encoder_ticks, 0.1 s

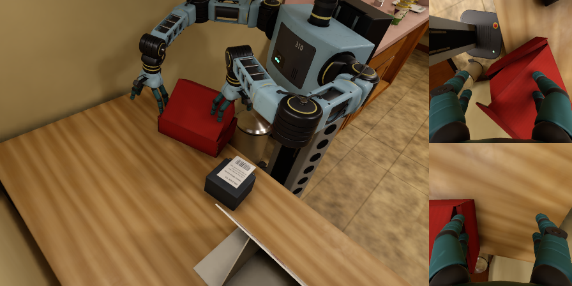R joints 86 39 -95 86 -96 78 -84, 548 -188 874, 9 0 -100, 66 -75 6, 112, tips 19 -66 131, 19 66 131, -19 67 131, -19 -66 131. L joints 92 26 -93 123 -84 80 103, 296 -1 931, -12 -12 -98, 98 11 -14, 104, tips 19 60 131, 19 -60 131, -19 -60 131, -19 66 129. Torso joints 668. Base. Camera 714 689 1541, -34 -63 -70, -92 37 11
3027,2495,963,3023,951,2941,1091,112,19,-66,131,19,66,131,-19,67,131,-19,-66,131,3091,2345,993,3445,1097,2956,3215,104,19,60,131,19,-60,131,-19,-60,131,-19,66,129,668,0,0,2048

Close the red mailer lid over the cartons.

3024,2494,952,3035,924,2929,1112,111,19,-66,131,19,66,131,-19,66,131,-19,-60,134,3080,2326,1002,3406,1129,2946,3291,103,19,59,131,19,-60,131,-19,-61,131,-19,50,134,667,0,0,2048
